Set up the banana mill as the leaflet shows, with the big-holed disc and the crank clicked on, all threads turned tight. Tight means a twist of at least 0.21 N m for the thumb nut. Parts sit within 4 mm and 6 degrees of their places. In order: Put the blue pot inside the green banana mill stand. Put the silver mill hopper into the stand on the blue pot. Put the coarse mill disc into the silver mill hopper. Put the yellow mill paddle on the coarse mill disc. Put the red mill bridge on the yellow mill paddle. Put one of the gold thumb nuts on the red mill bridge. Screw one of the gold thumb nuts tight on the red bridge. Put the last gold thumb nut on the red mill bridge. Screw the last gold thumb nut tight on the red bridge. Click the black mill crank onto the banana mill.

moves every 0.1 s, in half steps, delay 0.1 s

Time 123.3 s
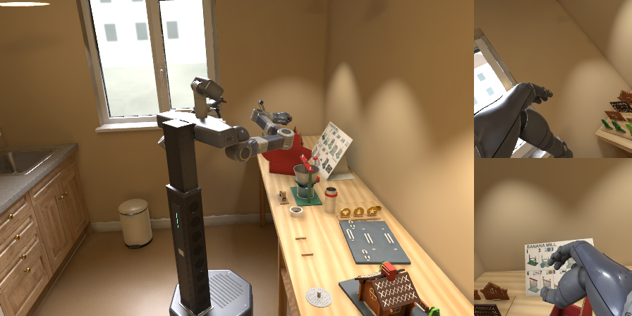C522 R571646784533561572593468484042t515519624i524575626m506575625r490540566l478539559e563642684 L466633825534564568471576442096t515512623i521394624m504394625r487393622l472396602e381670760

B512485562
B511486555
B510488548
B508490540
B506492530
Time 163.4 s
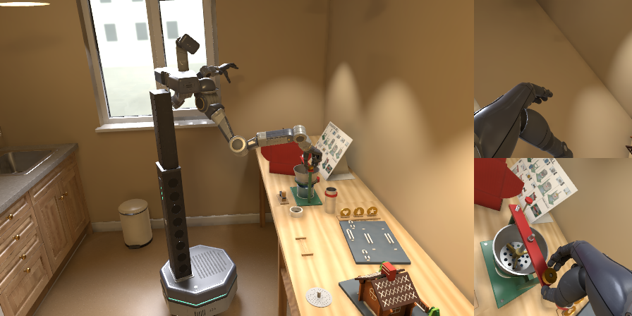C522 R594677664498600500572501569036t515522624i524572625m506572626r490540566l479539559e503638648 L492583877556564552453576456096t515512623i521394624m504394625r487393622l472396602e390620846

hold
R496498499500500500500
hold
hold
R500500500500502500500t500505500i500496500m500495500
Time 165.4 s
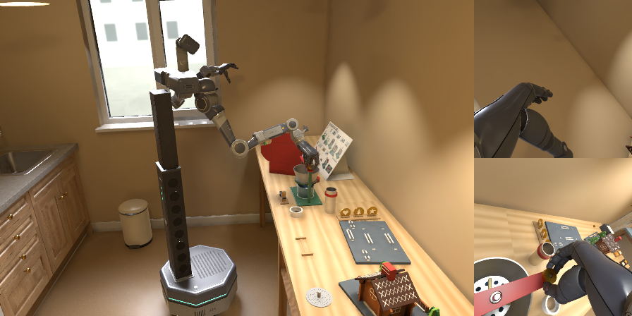C522 R594678664499600501567502425021t515529624i524565625m506564625r490541559l479540553e501648661 L492583877556564552453576456096t515512623i521394624m504394625r487393622l472396602e390620846

R502498501499608502500
R502498501500604500500
R502498501500586500500i499490497m500490496r500501499l500501499
R500496503502546501500
R500496503502514501500t505521493
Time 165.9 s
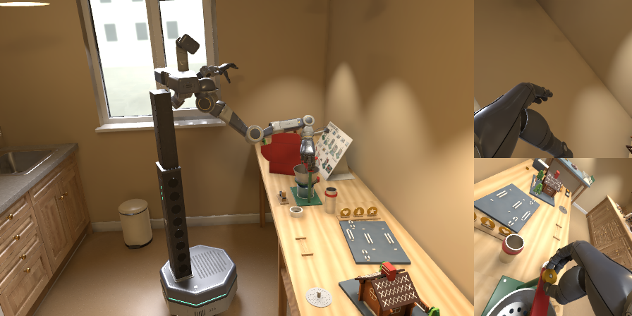C522 R594677664499600500482500402021t513529624i524564625m506564626r490542557l478541551e522633677 L492583878556564552453576456096t515512623i521394624m504394625r487393622l472396602e390620846

Rr499501499l500501499
hold
R498498499500500500500
hold
hold
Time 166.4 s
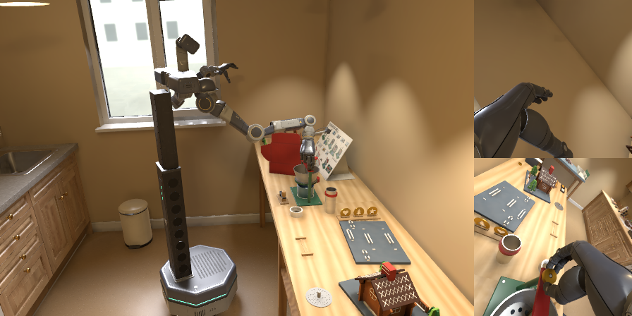C522 R594677664499600500481499402021t514529624i524565625m506564626r490543556l478542551e522633677 L492583878556564552453576456096t515512623i521394624m504394625r487393622l472396602e390620846

hold
R498500499500500500500t505520494
hold
hold
hold
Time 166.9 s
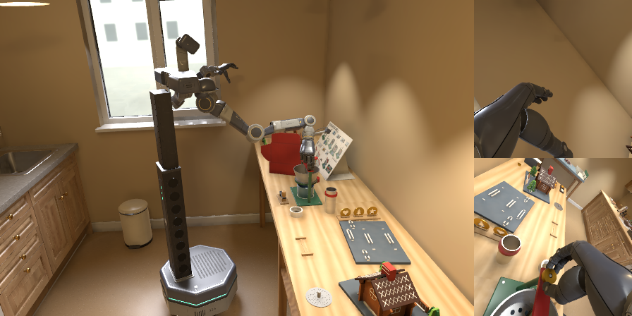C522 R593677664499600499481499402021t515528624i524565625m506563625r490543556l478542551e522633677 L491583878556564552453576456096t515512623i521394624m504394625r487393622l472396602e390620846

R501498498502496501500t503517495i498492498m499492497
R503496500502488501500t501506499i499497499m500497499
R503498500502456501500t500499500i500501500m500501500
R500498500501424498500t500498500i501502500m501502500
R498498499501408498500t500497500i501503500m500503500
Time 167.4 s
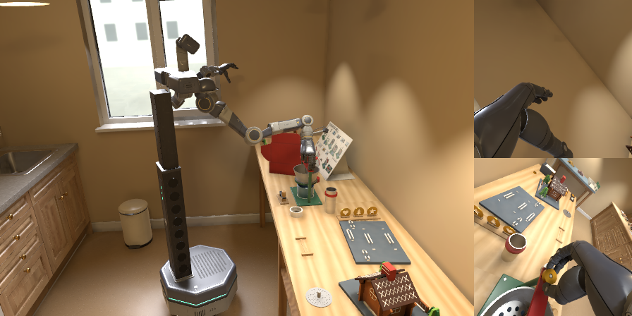C522 R594677664499600500512500401025t515526625i524567626m506566626r490543556l478542551e516639672 L492583878556564552453576456096t515512623i521394624m504394625r487393622l472396602e390620846

R498500499500404500500t500496500i500504500m500503500e432546450
R497500500500404500500t500495500i500505500m500506499r500498503l500499501
R496500499500404500500t500497500r500498506l501498506
R496500499500406500500r500498506l500499504e446520461
R497498498498406499500i499500500m500501500r500500503l500499503
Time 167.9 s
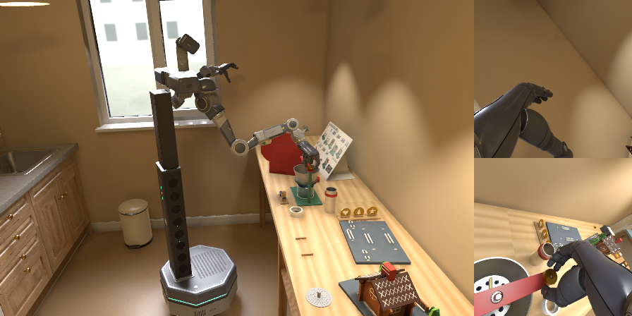C522 R594678664498600500585502448035t515522625i524572626m506572625r490540561l478540555e499649660 L492583878556564552453576456096t515512623i521394624m504394625r487393622l472396602e390620846

R498500496500406500500r500500502l501498503
R500500497500406500500r500500502
R500500497501406498500r500499503
R500500497502404501500r500500502l500500501
R498498496502404501500r500500502l500501501
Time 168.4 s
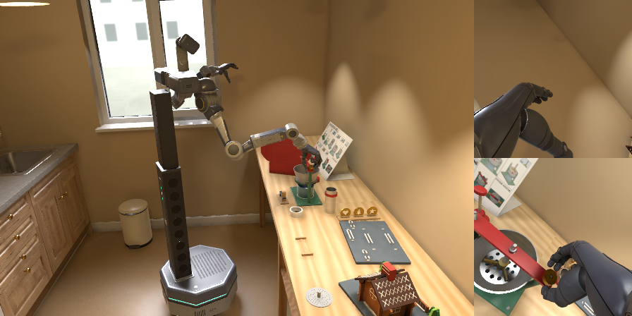C522 R594678664498600499594502534036t515522625i523572626m506572625r490540565l479538558e497645651 L492583878556564552453576456096t515512623i521394624m504394625r487393622l472396602e390620846

R498498499503412500500
R497498500501444498500l500501501
R497496500
hold
hold
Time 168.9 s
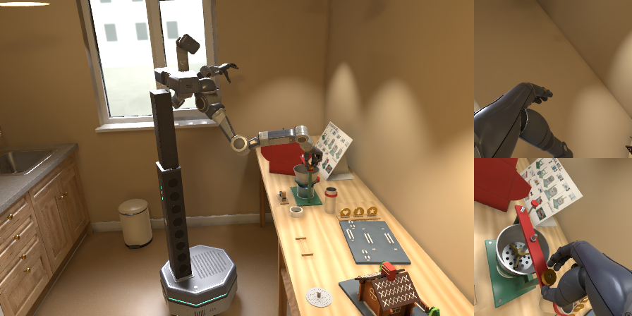C522 R594677664499600500571501570036t515522625i523572626m506572625r490540566l478539559e503638648 L492583877556564552453576456096t515512623i521394624m504394625r487393622l472396602e390620846

hold
hold
R500500500500502500500t500506500i500494500m500495500
hold
R497500500500504500500i500494500m500495500
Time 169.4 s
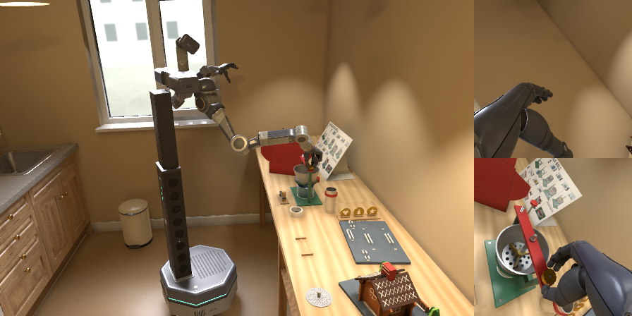C522 R594677664499600500572501570028t515525625i523567626m506569625r490540566l478539559e503638649 L492583877556564552453576456096t515512623i521394624m504394625r487393622l472396602e390620846

R496498499500504500500t500500499i500494500m500495500
R497498500500504500500i500494500m500495500
R497500500500512500500i500499499m500495500e494502495
R497500498500546500500t500499500i500500499m500495500
R495500496500582500500i500497499m500499500
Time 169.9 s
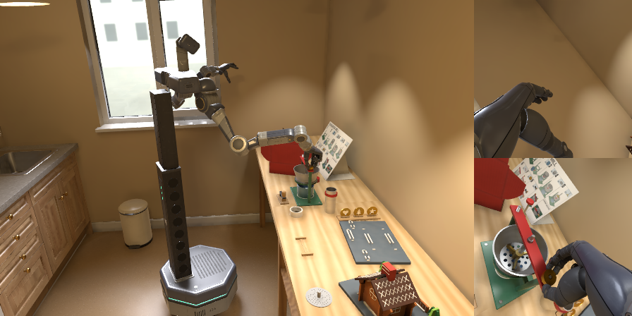C522 R594678664498600500583501556025t515524624i524565625m506563626r490540566l478539559e500641648 L492583878556564552453576456096t515512623i521394624m504394625r487393622l472396602e390620846

R496498499500600500500t501507499i499492499m500497498r500500499
R496498499500604500500t502515497i499489498m500493497r500500497l501500497
R496500499500606500500t502519495i498487496m499489495
R496500499500606500500r500500497e521510539
R497500498500606500500t502518495i497487496m499488495r500500497l501501498
